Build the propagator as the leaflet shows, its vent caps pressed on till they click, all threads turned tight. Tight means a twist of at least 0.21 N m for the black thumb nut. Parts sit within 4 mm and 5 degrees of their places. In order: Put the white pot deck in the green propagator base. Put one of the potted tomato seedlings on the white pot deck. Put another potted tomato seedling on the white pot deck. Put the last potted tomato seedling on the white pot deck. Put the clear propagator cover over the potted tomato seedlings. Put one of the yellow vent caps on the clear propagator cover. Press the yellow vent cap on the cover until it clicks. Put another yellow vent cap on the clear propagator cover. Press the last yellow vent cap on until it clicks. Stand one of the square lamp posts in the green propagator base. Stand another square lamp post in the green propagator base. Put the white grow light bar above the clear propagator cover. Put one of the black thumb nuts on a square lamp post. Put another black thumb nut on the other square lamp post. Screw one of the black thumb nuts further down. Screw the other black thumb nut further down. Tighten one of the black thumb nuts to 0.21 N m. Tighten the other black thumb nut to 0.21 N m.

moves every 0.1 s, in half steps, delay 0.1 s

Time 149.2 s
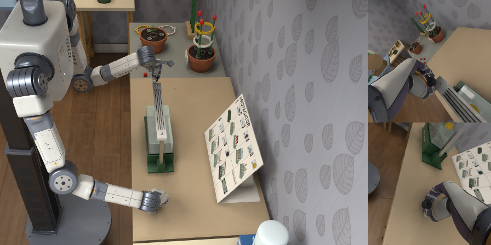C545 R497872495500600500531500595021t515527624i524564625m506563625r490541557l478541552e419790466 L490810630499600500479500402021t516473624i524437625m506436626r489457556l478458551e411799609

R501444535500476500500r500501499l500501499
R502440555500456500500
R504434558501442502500
R505432556501436502500r500502499
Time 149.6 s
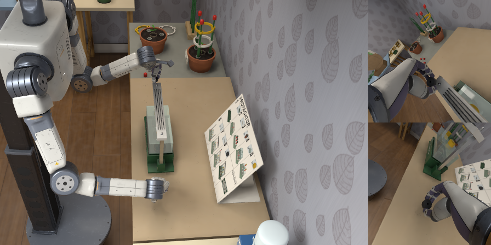C545 R497859504500600500503500600021t514527624i524564625m506563625r490542556l478542551e424788465 L490810630499600500479500402021t516473624i524437625m506436626r489457556l478458551e411799609

R503432547501434502500
R502432546501434502500
R502434541501434502500
R501434539502434499500
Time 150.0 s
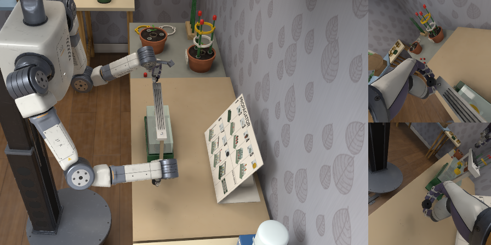C545 R497845514500600500457500590021t514527624i524564625m506563625r490543556l478542551e436784468 L490810630499600501479500402021t516473624i524437625m506436626r489457556l478458551e411799609

R502436537500434500500
R503436539501434502500
R503436539501434502500e564462527
R501438539501434502500e568448516
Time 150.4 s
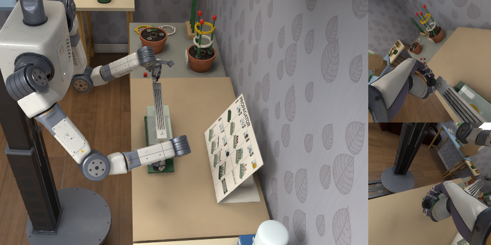C545 R497832522500600500420500560021t514527624i524564625m506563625r490543556l478542551e449777474 L490810630499600500479500402021t516473624i524437625m506436626r489457556l478458551e411799609

R502436537500434500500e572434512
R502436537500436500500e570428517
R501438539500436500500t502514496i498491497e567426523
R500436547498434501500e566422535 L500500500
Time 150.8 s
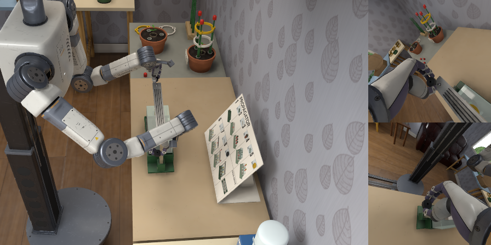C545 R498819530501600500401501516021t515527624i524564625m506563625r490543556l478542551e463763477 L490810630499600501479500402021t516473624i524437625m506436626r489457556l478458551e411799609

R501440553499436503500e561422548
R503444561501438502500e555420560
R502464564501444502500e542432569
R501484562500452500500e531444574
